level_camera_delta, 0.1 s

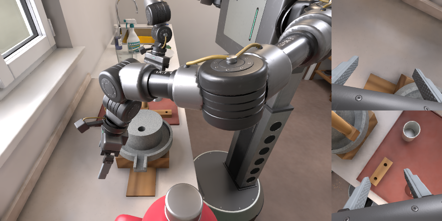R -57 465 814, -19 95 -24, -76 1 64, 68. L -188 485 383, -39 92 -10, -23 0 97, 110. Base. Camera 659, 0 62 79, 100 0 0

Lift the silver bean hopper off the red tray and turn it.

R506532552501497500500 L500500500
